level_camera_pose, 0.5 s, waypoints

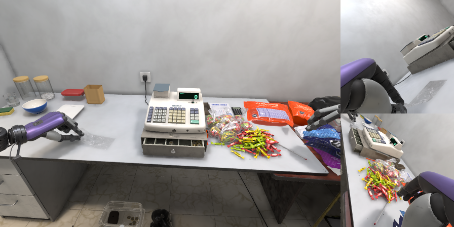R 730 519 622, -12 98 13, -65 -17 74, 168, tips 26 -19 216, 37 182 218, 7 183 219, -22 184 213, -49 181 180. L -512 628 794, 42 78 46, -53 62 -57, 0, tips 26 -68 218, 29 -93 221, 11 -79 109, -18 -75 98, -39 -73 89. Camera 680, 0 52 85, 100 0 0
R683630406488598513435483574168t500500500i500500500m500500500r500500500l500500500 L372657448542578546447562443000t500500500i500500500m500500500r500500500l500500500

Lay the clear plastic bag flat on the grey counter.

L371659448541579546447562441000t502486495i503516495l501500500
